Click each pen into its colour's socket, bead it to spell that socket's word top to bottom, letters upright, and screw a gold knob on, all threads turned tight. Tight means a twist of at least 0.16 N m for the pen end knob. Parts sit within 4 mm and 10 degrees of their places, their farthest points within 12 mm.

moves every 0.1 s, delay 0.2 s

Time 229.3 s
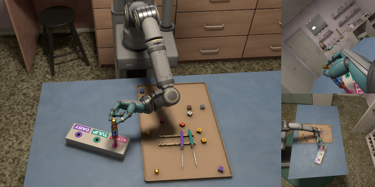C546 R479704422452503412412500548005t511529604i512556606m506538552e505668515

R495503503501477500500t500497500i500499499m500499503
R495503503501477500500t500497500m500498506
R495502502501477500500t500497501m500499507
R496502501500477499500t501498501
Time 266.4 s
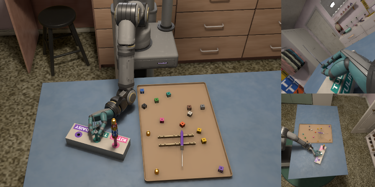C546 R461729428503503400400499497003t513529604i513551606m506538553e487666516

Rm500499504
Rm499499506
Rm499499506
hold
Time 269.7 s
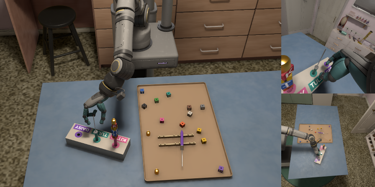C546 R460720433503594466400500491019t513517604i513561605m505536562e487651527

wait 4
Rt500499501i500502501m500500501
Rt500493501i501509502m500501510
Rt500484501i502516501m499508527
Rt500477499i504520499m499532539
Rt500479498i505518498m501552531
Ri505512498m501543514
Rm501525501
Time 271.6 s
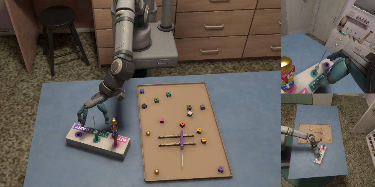C546 R460720432503594466400500491072t513498604i520581607m505584605e487652527

R501501493t500506500m500495500
R501501493t500506500m500495500
R501501492t500505500i501508498m500495500
R501501493t500505500m500495500
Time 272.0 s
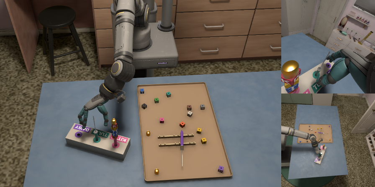C546 R461720430503594466400500491062t513504604i519579607m505578605e487653525

Rt500504500m501495500
R500502497t500504500m501495500
Rt500504500m500495500
Rm500495500
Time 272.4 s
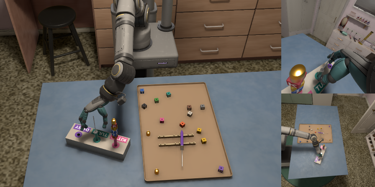C546 R461720428503594466400500491057t513510604i520586605m505572605e487655523

Rt500503500m500495500
Rt500503500m500495500
Rm500495500
Rt500502500m500495500
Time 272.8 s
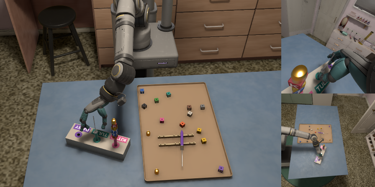C546 R461720427503594466400500491050t513514604i520587605m506566605e487655523

Rt500502500m500495500
Rt500503500m500495500
Rm500495500
Rt500503500m500495500
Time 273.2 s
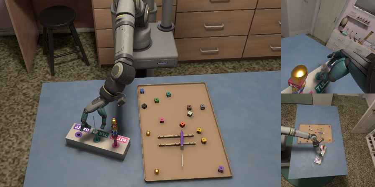C546 R461720427503594466400500491044t513516604i520587605m505559605e487655523

Rt500503500m500495500
Rm500495500
Rt500503500m500495500
Rt500503500m500495500
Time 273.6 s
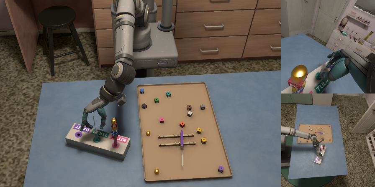C546 R461720427503594466400500491037t513520605i520587605m505553605e487655523

Rt500503500m500497500
Rt500503500
Rt500503500
Rt499503500
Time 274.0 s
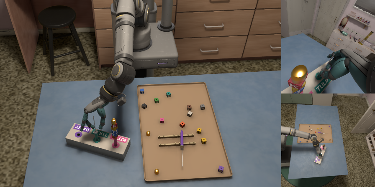C546 R461720427503594466400500491032t513523605i520587605m505548605e487655523

Rt499497500i500495501m500505500
Rt500485500i500483501m500519500
Rt500479500i500490500m500524500
Rt500478500i500500499m500524500
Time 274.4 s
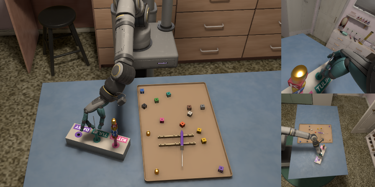C546 R461720427503594466400500491029t513525605i520585606m505548605e487655523

Rt500481500i500512499m500522500
Rt501486499i500514498m500518499
Rt500489498m500512499
Ri500504499
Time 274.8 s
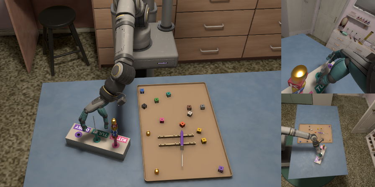C546 R461720427503594466400500491066t513500605i520580606m506578606e487655523

Ri500501500
hold
Rt500502500i500494501m500497500
Rt500504501i500492501m500494500
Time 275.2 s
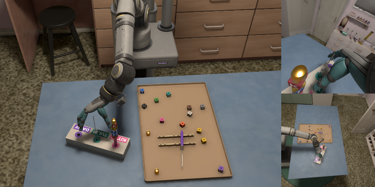C546 R461720427503594466400500491081t513490603i520590604m506589605e487655523

Rt500507501
Rt500508501i500495500m500494500
Ri500495500m500494500
Rt500505500i500495500m500494500
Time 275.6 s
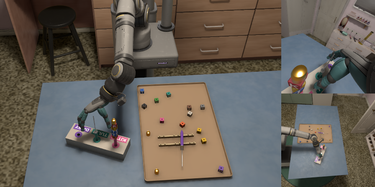C546 R461720427503594466400500491075t513495604i520581605m506584605e487655523

Rt500504500i500495500m500494500
Rt500504500i500495500m500495500
Rt500504500i500495500m500495500
Rt500504500i500495500m500495500
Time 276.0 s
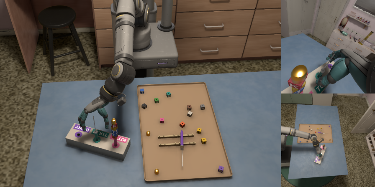C546 R461720427503594466400500491063t513501605i520576605m506577605e487655523

Rt500504500i500495500m500495500
Rt500504500i500495500m500495500
Rt500504500i500495500m500495500
Rt500504500i500495500m500495500
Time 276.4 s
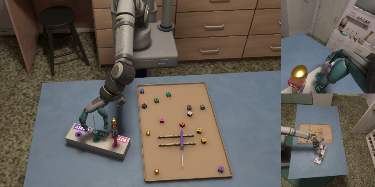C546 R461720427503594466400500491052t513506605i520569605m506571605e487655523

Rt500504500i500495500m500495500
Rt500504500i500495500m500495500
Rt500504500i500495500m500496500
Rt500504500i500495500m500496500
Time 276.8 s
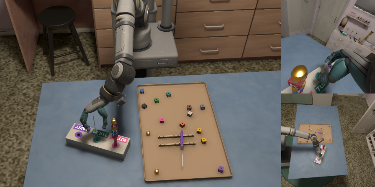C546 R461720427503594466400500491041t513510605i520563605m505565605e487655523

Rt500505500i500495500m500496500
Rt500505500i500495500m500496500
Rt500505500i500495500m500496500
Rt500505500i500495500m500496500
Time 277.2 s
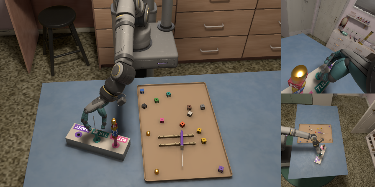C546 R461720427503594466400500491031t513515605i520557605m505559605e487655523

Rt500505500i500495500m500496500
Rt500505500i500495500m500496500
Rt500505500i500496500m500496500
Rt500505500m500495500
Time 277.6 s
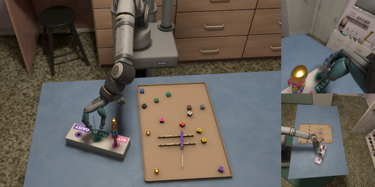C546 R461720427503594466400500491019t513521605i520551605m505555605e487655523

Rt500506500m500495500
Rt500506500
Rt500503499i500499500m500499500
Rt500507498i499497499m500497499
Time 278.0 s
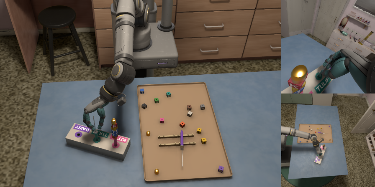C546 R461720427503594466400500491007t513528605i520547605m505548605e487655523

Rt500502500i499500500m500499500
Ri500501500
Rm500501501
hold
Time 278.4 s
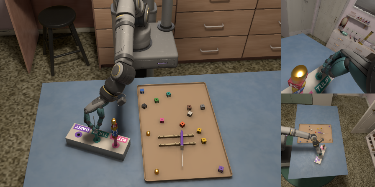C546 R461720427503594466400500491000t513533604i519545605m505546605e487655523

hold
R500505501
R500510501
R499514501
R499514500
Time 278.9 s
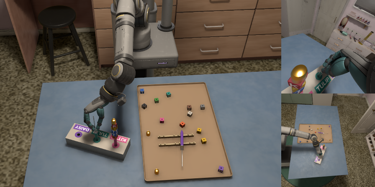C546 R461720427503594466400500491003t513532605i520547605m505547606e487655523

R499513500
R500513500
R500513500t499499500
R500515500
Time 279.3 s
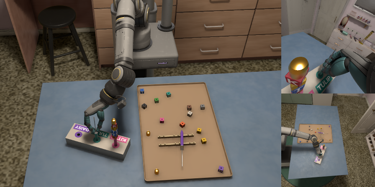C546 R461724427503594466400500491002t514533604i520547605m505547606e487656522

R500515500
hold
R500514499t497498500
hold
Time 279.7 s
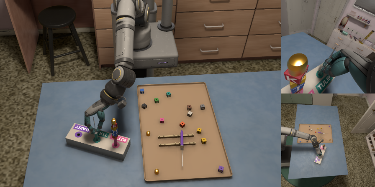C546 R461725428503593464400499491002t514533604i520547605m505547606e487656522

Rt497497501
hold
R500511499t496498501
R500506499t496498501
R500501499
R500496498
R500494499t497492500i499506501m500506500
R500494499t499486499i499514500m500512499
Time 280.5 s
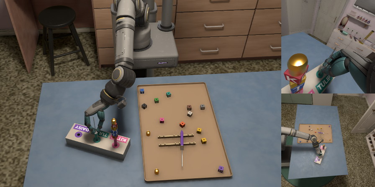C546 R461724428503594465400500491004t512531605i520547605m505547606e487656522

Rt502488499i500513500m500514499
Rt503494500i501508500m500509500
Rm500503500
Rt501500500
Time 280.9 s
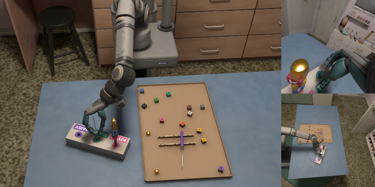C546 R461723427503594466400500491026t510519605i519558606m505558605e487656523

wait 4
R499500502
R499498506
R499495510
R499493512
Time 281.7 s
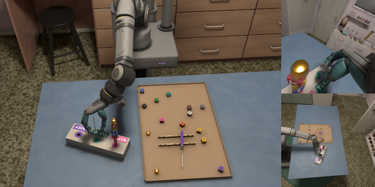C546 R461722427503594466400500491030t513518604i520561606m505561605e487656523

R499492513
R499492513
R499494511
hold
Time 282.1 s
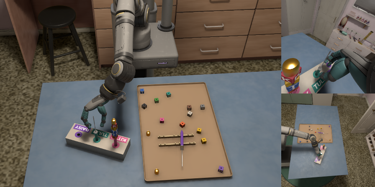C546 R461720431503594466400500491030t513518604i520561606m505561605e487652527

hold
hold
hold
Rt500499500i499501500
